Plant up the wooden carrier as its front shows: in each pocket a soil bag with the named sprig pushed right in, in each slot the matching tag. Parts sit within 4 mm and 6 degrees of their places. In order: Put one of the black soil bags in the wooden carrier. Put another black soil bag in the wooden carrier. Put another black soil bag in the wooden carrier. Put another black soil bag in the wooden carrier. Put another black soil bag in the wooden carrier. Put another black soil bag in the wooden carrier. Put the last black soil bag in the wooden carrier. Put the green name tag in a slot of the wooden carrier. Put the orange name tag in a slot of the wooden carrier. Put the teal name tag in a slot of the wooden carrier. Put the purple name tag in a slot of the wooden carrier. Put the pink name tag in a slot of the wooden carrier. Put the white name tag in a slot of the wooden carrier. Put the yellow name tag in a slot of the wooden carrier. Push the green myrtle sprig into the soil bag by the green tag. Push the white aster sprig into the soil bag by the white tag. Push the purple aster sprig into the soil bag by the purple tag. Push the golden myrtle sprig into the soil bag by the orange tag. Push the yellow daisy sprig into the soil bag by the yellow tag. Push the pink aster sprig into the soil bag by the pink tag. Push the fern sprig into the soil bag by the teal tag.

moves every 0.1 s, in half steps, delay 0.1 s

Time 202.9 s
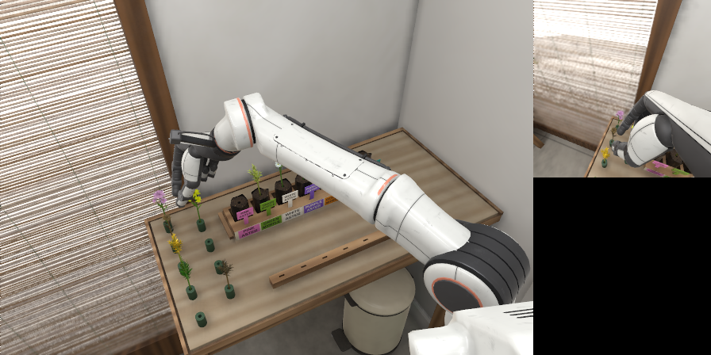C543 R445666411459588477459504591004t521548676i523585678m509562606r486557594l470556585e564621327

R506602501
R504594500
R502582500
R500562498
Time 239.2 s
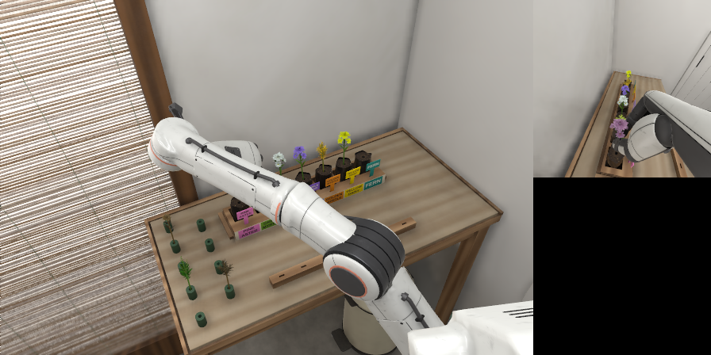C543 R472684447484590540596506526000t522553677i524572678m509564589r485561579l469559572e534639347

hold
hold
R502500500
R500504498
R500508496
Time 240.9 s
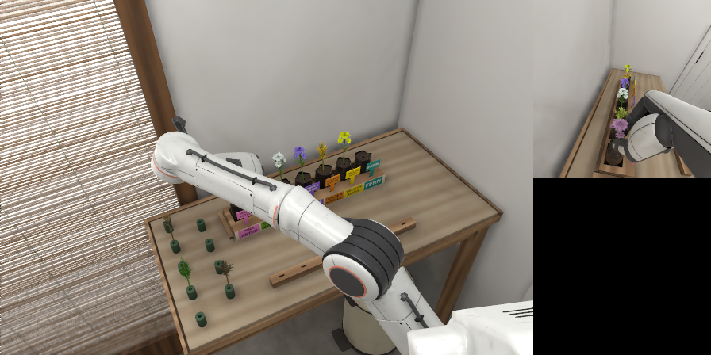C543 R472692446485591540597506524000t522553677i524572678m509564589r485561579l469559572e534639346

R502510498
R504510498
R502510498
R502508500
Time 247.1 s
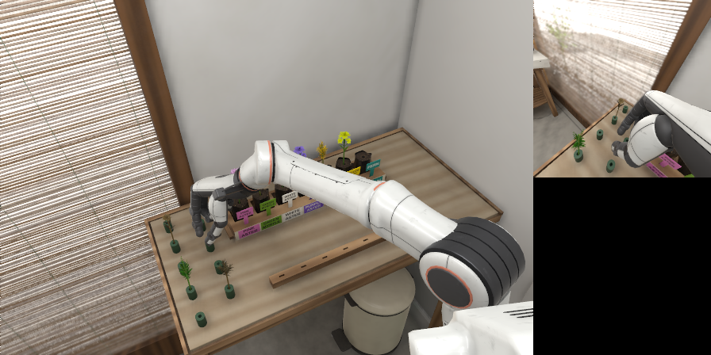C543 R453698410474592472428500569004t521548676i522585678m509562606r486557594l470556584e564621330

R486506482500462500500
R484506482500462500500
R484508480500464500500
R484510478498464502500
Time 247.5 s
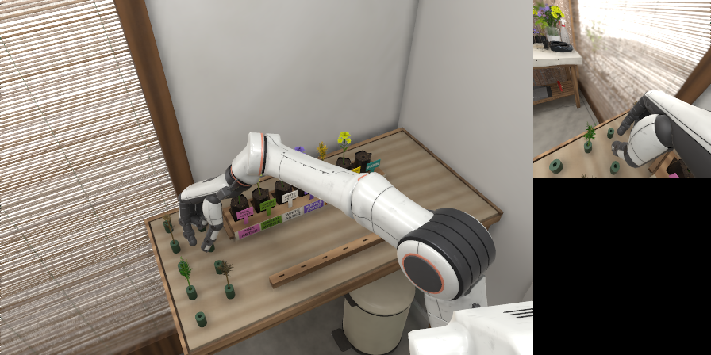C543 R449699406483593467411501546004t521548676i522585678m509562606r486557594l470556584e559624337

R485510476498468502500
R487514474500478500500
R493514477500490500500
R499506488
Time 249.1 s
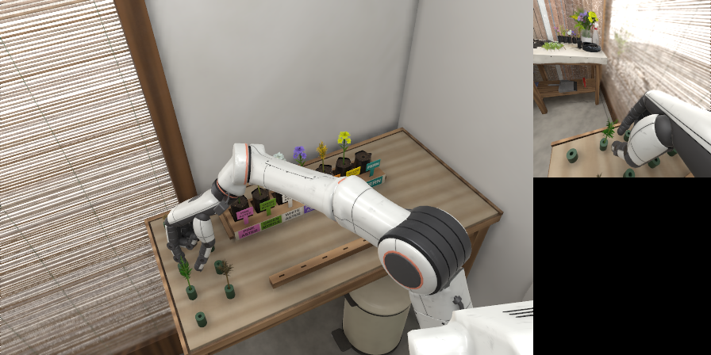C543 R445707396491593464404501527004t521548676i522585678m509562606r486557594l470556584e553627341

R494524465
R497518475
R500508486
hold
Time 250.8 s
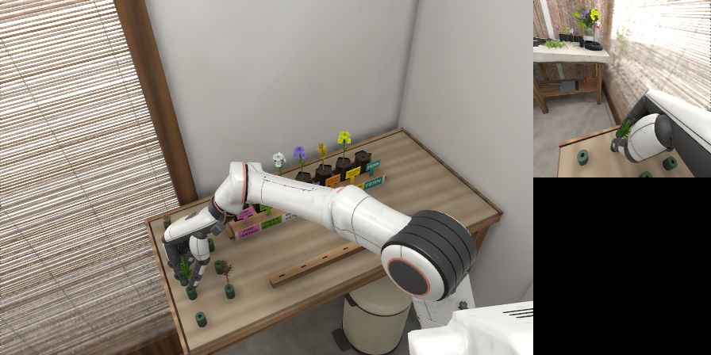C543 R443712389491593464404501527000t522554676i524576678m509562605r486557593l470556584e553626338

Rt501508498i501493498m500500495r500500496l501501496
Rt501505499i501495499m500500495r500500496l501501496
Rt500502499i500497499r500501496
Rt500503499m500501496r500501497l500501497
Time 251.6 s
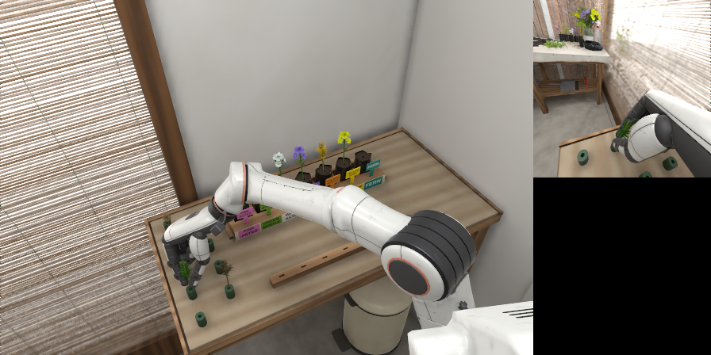C543 R443712389491593464404501527000t521555676i523576678m509562595r486559585l470558576e553626338

R504422504t501504499m500500501r499500501l500500501
R504410504t501503499
R507398505500502500500t501504499
R519402508500506500500t501505499i501495499m500500499r500501499l501500499
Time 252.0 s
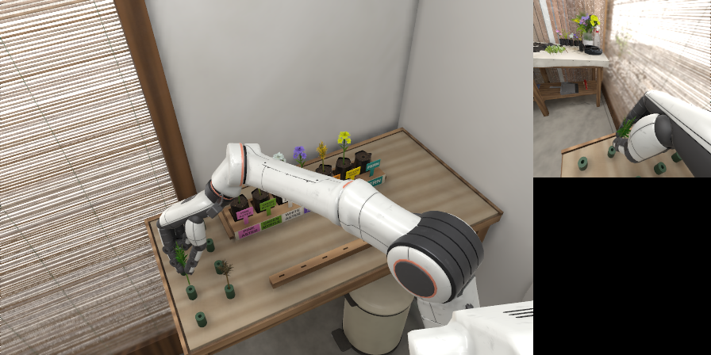C543 R443697390490593464404501527000t521555676i523576678m509562596r486559585l469558577e555625337

R545424525500508498500t501506498i501495498m500501497r500501497l501500498
R572454542500510498500t501506498i501493498m500501496r500501496l500501497
R586480554500514498500t501507498m500501496l500501497
R590494555500514498500i501493498r500501497
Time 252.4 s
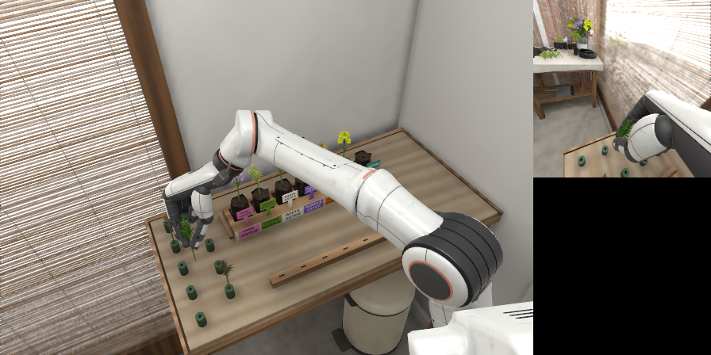C543 R452681396489593465406501533000t522555676i523575678m509563593r486559583l469558575e561623334

R590500555500514498500t501508498i501492497m500500498r500502498l500501498
R592500557502516496500m500500498
R594502557502516496500
R592500555502516496500
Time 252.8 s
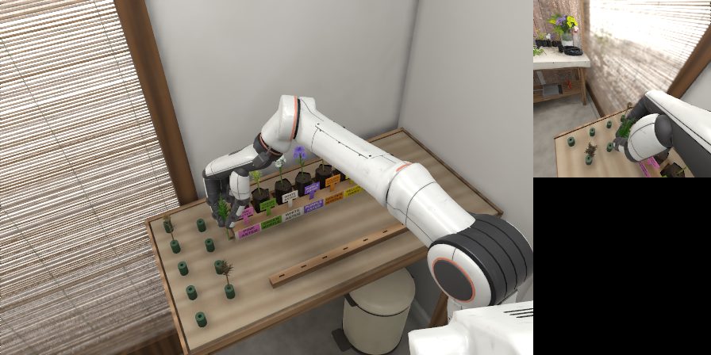C543 R471680408485593467410501544000t522555676i523575678m509564590r486561580l469560572e568621331

R590502555502516496500
R592500557502518496500
R592502557502518496500
R592500557502518496500
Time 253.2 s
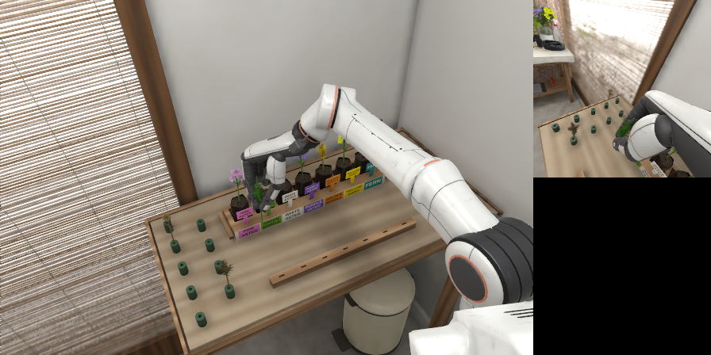C543 R490680420482594471417502555000t522555676i523575678m509564589r486561580l469560572e572620329

R590500557502518496500
R590500557502520496500
R592502559502520496500
R590500559502518496500
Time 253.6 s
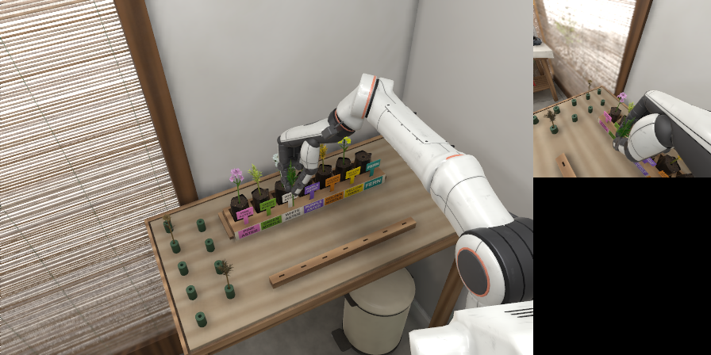C543 R510680433480594474426502567000t522555676i523575678m509564589r486561580l469560572e575620330

R588500558502518496500
R588500560502518496500
R586502562502518496500
R583500564502518496500
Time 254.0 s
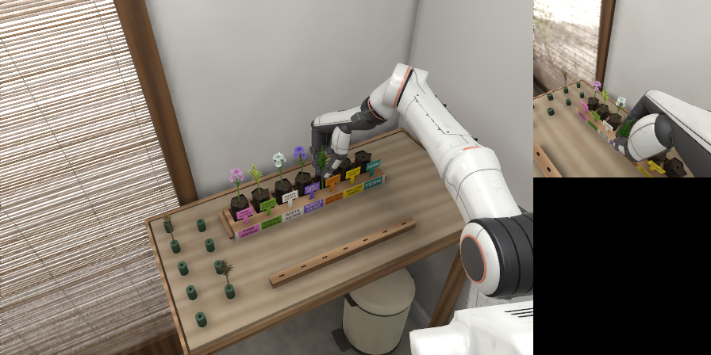C543 R529680446478595478436502576000t522555676i523575678m509564589r486561580l469560572e578621334

R583500566502518496500
R579500569504516496500
R572500573504516496500
R567500580502516496500
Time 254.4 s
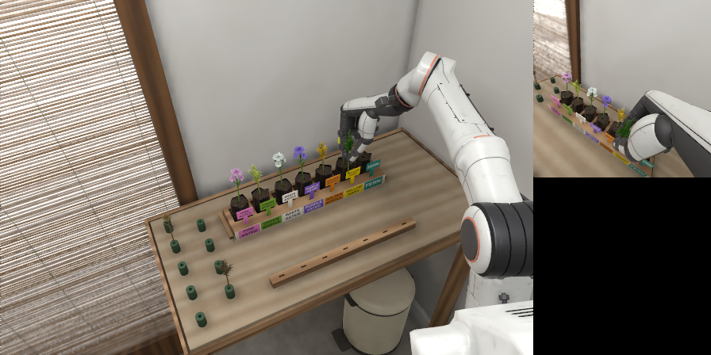C543 R546680460477596483446502584000t522555676i523575678m509564589r486561580l469560572e580624343

R552502588502514498500
R536506593502512498500
R523518581502512498500
R515530564504510498500
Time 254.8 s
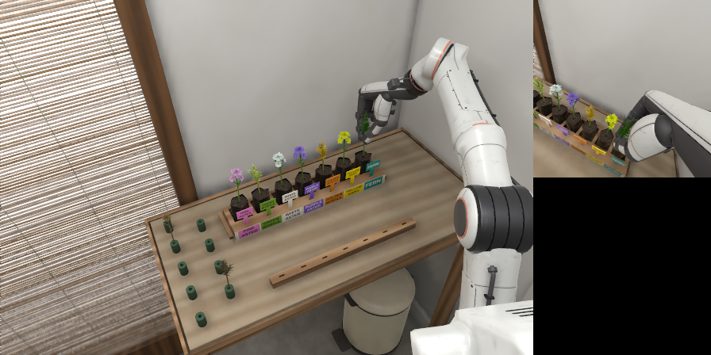C543 R558681479477596485455503589000t522555676i523575678m509564589r486561580l469560572e584631359

R508536539
R500534516
R498522502
hold
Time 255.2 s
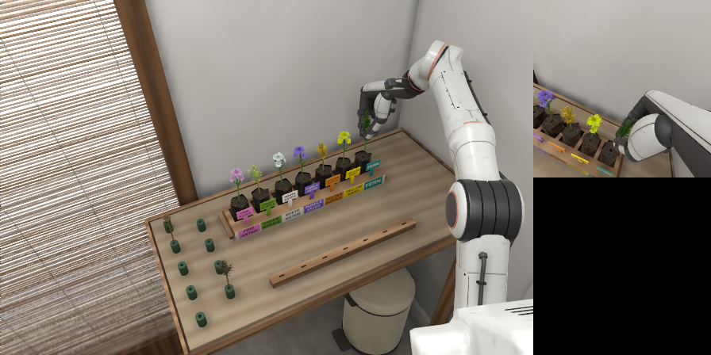C543 R561688489477596487459502591000t522555676i523575678m509564589r486561580l469560572e585636366

Rt501506499i501496499
Rt500503499i500498499m500500502r500499501l501499502
Rm500499504r500498503l501498503
Rm500499505r500498504l501498503
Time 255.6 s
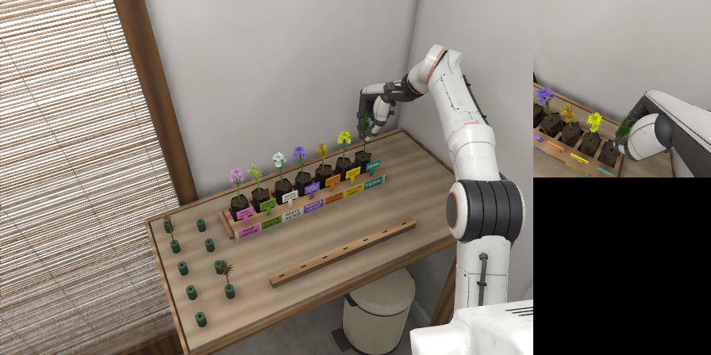C543 R561689489477596488459502591000t522556677i523576678m509564590r486561580l469559573e585636365

R498498498t501503499m500499504l501499503
hold
R498498498
hold
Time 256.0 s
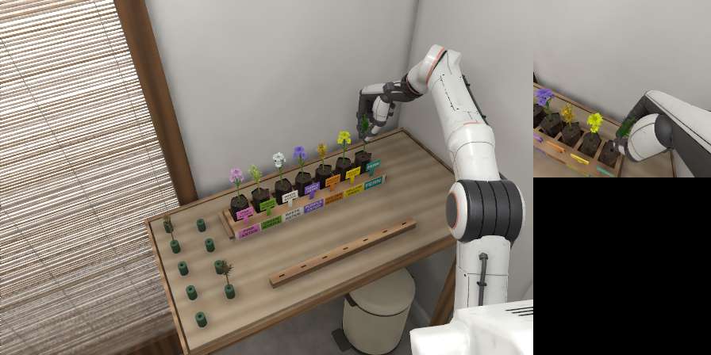C543 R560689489477596488459502591000t522555676i523576678m509562595r486559584l469557577e584636365

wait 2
R500500498
R500504496500500502500
R501508494502500504500
R503510494
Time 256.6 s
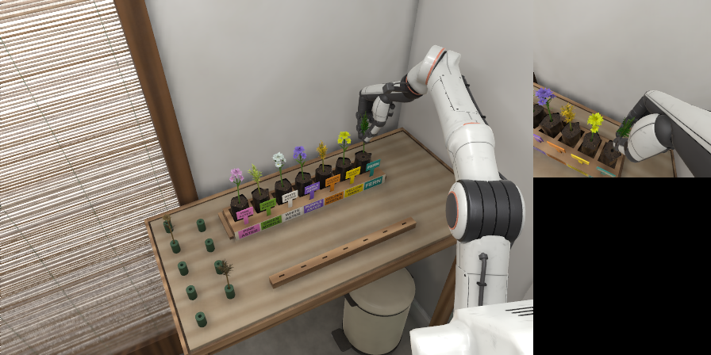C543 R560690489476596488459502591000t522555676i523576678m509562595r486559585l469557577e584636365

R502510496
R500510498
R498510498
R498510498
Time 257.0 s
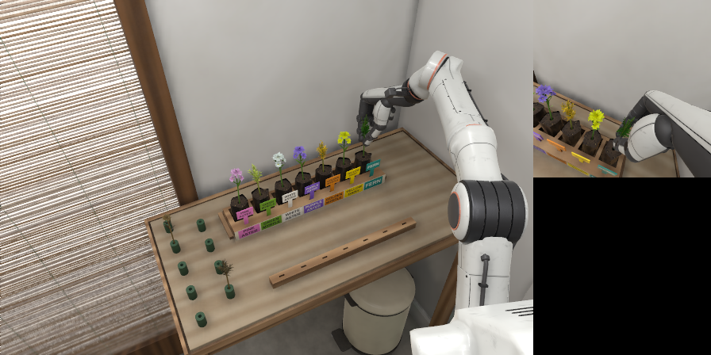C543 R560692488475596488459500591000t522555676i523576678m509562595r486559585l469557577e585635364

R500508498
R500508498
R500510498
R500510498
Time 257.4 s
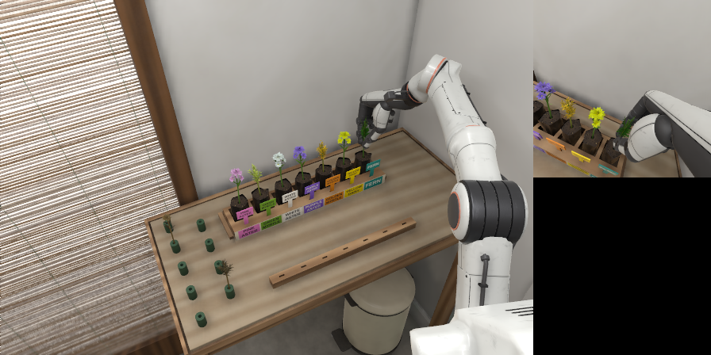C543 R560695488475596488459500591000t522555676i523576678m509562595r486559585l469557577e585635364

R500510498
R500510498
R500510498
R500508498
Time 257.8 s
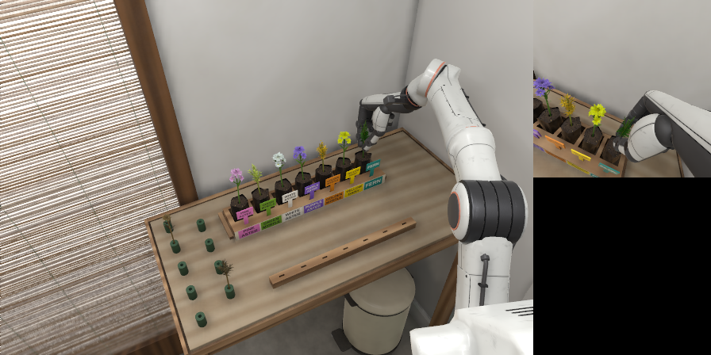C543 R560697488475596488459500591000t522555676i523576678m509562595r486559585l469557577e585635364

R502510496
R502510496
R500510498
R500508498
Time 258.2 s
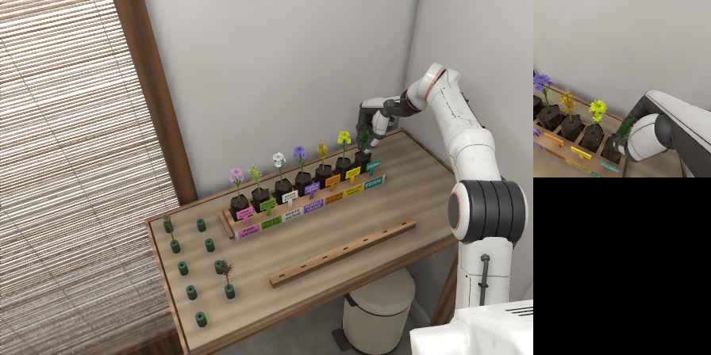C543 R561700488475596488459500591000t522555676i523576678m509562595r486559585l469557577e585635364

R500508498
hold
R500498498t500504499i501496499r500500501
Rr499500500
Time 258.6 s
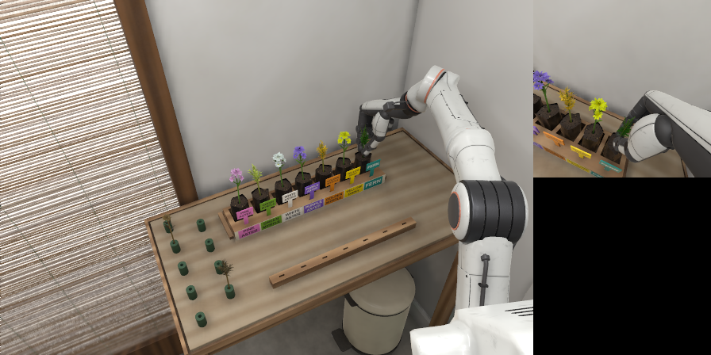C543 R561701488475596488459500591000t522555676i523576678m509562595r486559585l469557577e585635364

hold
Rm500500499r500500499l501500499
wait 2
Rt500502499i500498499
Rt500501500i500499500l500500501
Rt500499500i500501500
Rt500498500i500502500
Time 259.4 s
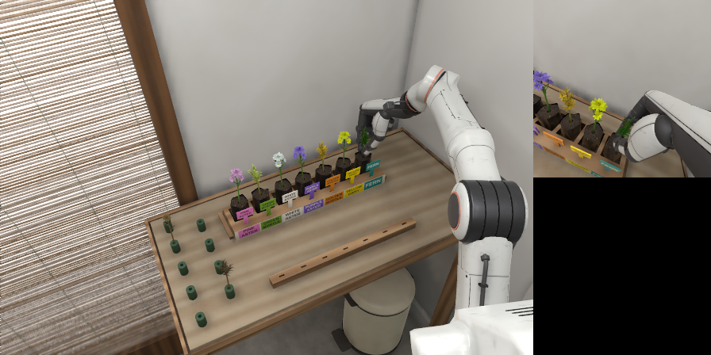C543 R561701488475596488459500591000t522555676i523577678m509562594r486559584l469557577e585635364

Rt500498500i500502500
Rt500497500i500503500
Ri499504500m500500503r500499503l500499502
Ri499504500r500499506
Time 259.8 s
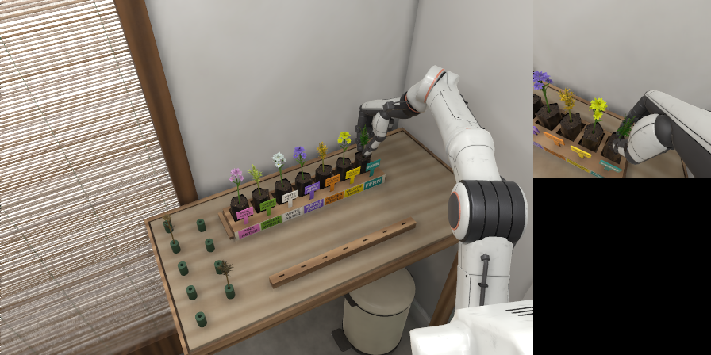C543 R561701488475596488459500591000t521552676i524579678m509562595r486559584l469557577e585635364

Rm500500503r500499507l500500502
Rt500499500m500500503r500499504l501500502
R504492500m500500503r500500503l501500502
R517476506m500500503r500500502l501500502
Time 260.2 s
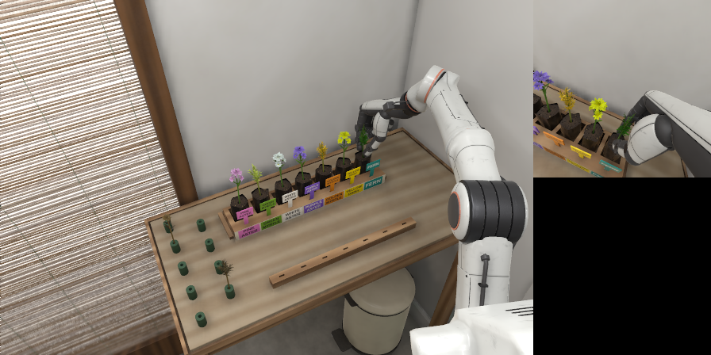C543 R561701488475596488459500591000t521551676i523582678m509562599r486557592l469556580e585635364

R535460514m499500503l500500502
R550446522m499500503l500500503
R553438512500500502500m500500503
R550436484m500500503l501499502
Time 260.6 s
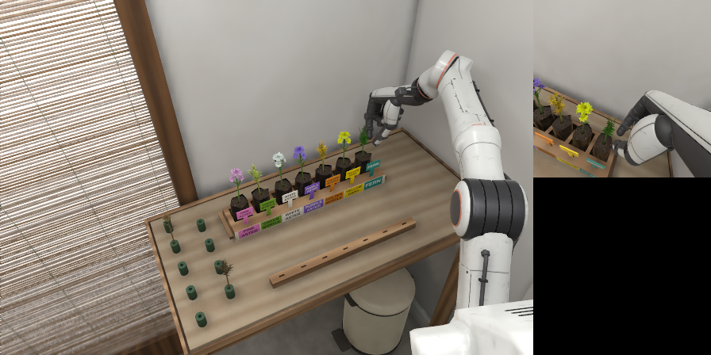C543 R569692492475596488459500591001t521550676i523582678m509562603r486557593l469556583e587638368

R544436453
R536438434
R530446427t500495500i499505500
R524454432t500492500i499508500
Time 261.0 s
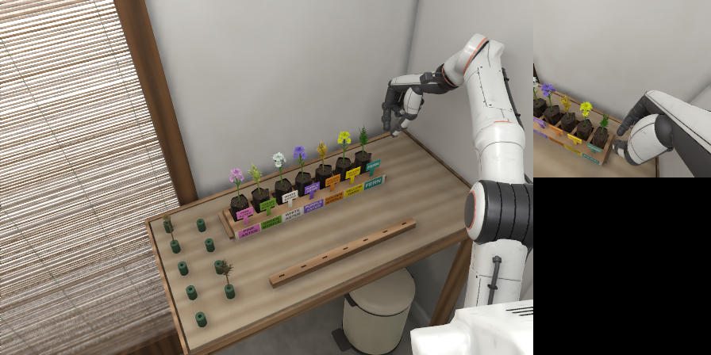C543 R578679482474596489459499591001t521550676i523583678m509562606r486557593l470555585e590634362

R518462444
R515472455
R510482469
hold
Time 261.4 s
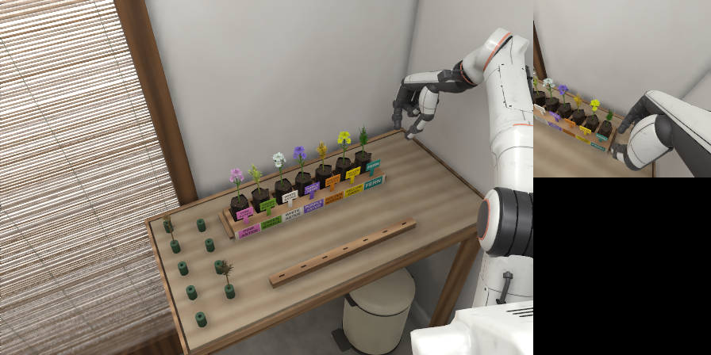C543 R582672471474596489459499591012t521543676i522589678m509562606r486557593l470555585e590628351

R500498496
hold
hold
hold
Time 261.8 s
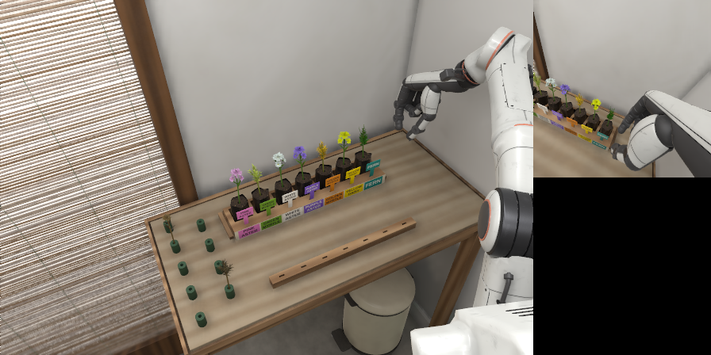C543 R582671470474596488459500591012t521543676i522590678m509562606r486557593l470555585e590627351

hold
hold
hold
hold
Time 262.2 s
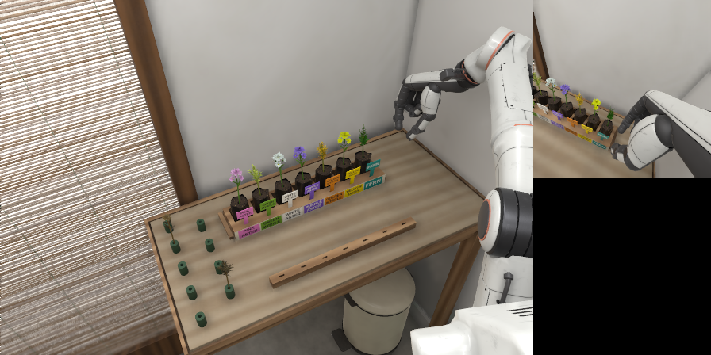C543 R582671470474596488459500591012t521543676i522590678m509562606r486557593l470555585e590628351

hold
Ri500501500
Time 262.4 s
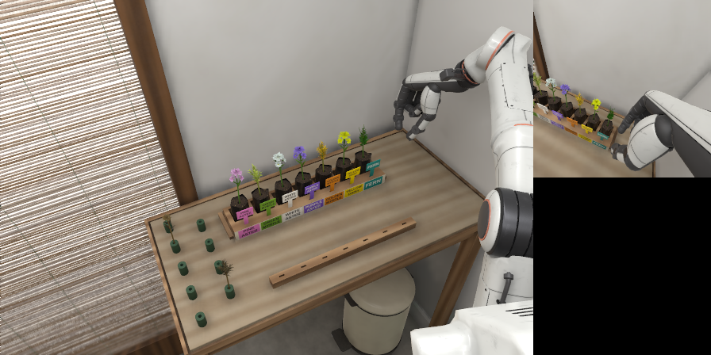C543 R582671470474596488459500591012t521543676i522590678m509562606r486557593l470555585e590628351

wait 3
Rm499499500
hold
hold
Ri500501500
hold
Ri500501500
Ri500501500m499500499
hold
Ri500501500
Ri500501500m499500500
Ri501501500m498500500
hold
Ri501502500
Rm499499500
hold
Rm498500499
Ri500501500m498500499
Ri501501500
Ri501501501m498499500
done
